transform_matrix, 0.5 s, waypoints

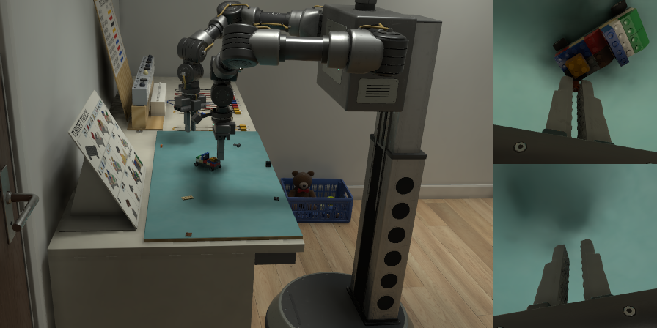R 565 -274 69, 0 0 -100, -83 -56 0, 14. L 473 -13 57, 0 0 -100, 3 -100 0, 7. Base. Camera 610 1610 668, -13 -92 -36, -99 12 4
right matrix: 0.555 -0.832 0.001 0.565 -0.832 -0.555 0.002 -0.274 -0.001 -0.002 -1.000 0.069; gripper: 0.014
left matrix: 1.000 0.027 -0.002 0.473 0.027 -1.000 0.002 -0.013 -0.002 -0.002 -1.000 0.057; gripper: 0.007
base: 0.000 0.000 0.000

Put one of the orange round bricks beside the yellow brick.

left matrix: 1.000 0.027 -0.001 0.476 0.027 -1.000 0.001 -0.010 -0.001 -0.001 -1.000 0.052; gripper: 0.000
